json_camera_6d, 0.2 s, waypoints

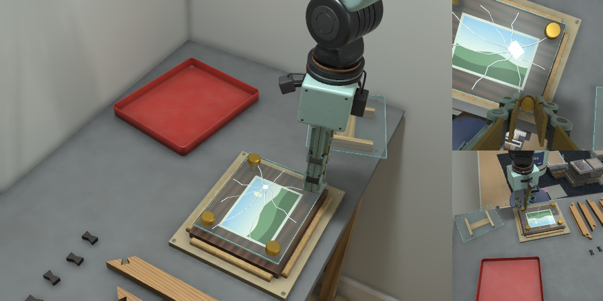R 169 47 1037, -2 74 67, 33 -63 70, 24. Camera 808, 2 -74 -68
{"arm": {"position": [0.169, 0.047, 1.037], "rotation": [-0.945, -0.231, 0.230, 0.326, -0.633, 0.702], "gripper": 0.024}}

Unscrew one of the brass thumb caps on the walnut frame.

{"arm": {"position": [0.169, 0.048, 1.037], "rotation": [-0.999, -0.036, 0.015, 0.035, -0.675, 0.737], "gripper": 0.001}}
